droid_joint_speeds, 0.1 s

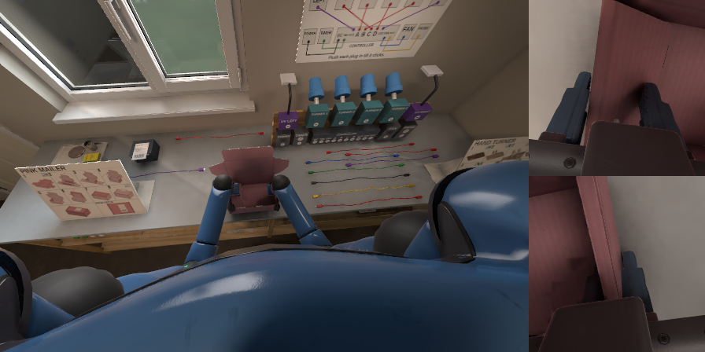R joints -16 -4 96 -5 -78 20, 445 -129 31, 23 -1 -97, -6 -100 0, 13. L joints -20 0 97 -4 -84 16, 463 93 64, 23 -1 -97, -7 -100 0, 49. Torso joints 759. Base. Camera 93 -11 887, 48 -8 -88, -16 -99 0

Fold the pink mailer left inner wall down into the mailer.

[0.01, 0.00, 0.00, 0.00, 0.00, -0.01, 0.93, 0.01, 0.00, -0.28, -0.01, 0.30, 0.01, 0.51, 0.000, 0.000, 0.000, 0.00]
